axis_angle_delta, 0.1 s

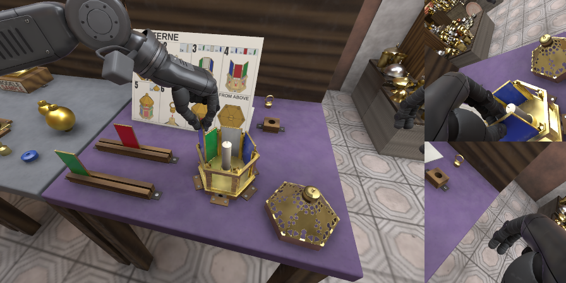R 490 -315 204, 0 0 -100, 100 1 0, 48, tips 15 15 125, 23 78 126, 6 79 126, -10 40 66, -21 39 60. L 494 72 198, 2 -6 -100, -36 93 -7, 0, tips 15 -40 124, 24 -52 125, 6 -52 125, -10 -43 56, -22 -42 51. Base. Head 6 32. Camera 189 9 451, 71 10 -70, 11 -99 -2

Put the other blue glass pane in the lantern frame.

right position: 0.0 0.0 0.0; gripper: 4.8; thumb: 0.0 0.0 0.0; index: 0.0 0.0 0.0; middle: 0.0 0.0 0.0; ring: 0.0 0.0 0.0; little: 0.0 -0.1 -0.1
left position: 0.0 0.0 -0.4; gripper: 0.0; thumb: 0.6 -3.9 -2.3; index: -0.5 2.1 -1.1; middle: -0.3 2.1 -1.4; ring: 0.0 0.0 0.0; little: 0.0 0.0 0.0
base: 0.0 0.0 0.0
head: 0.1 0.1
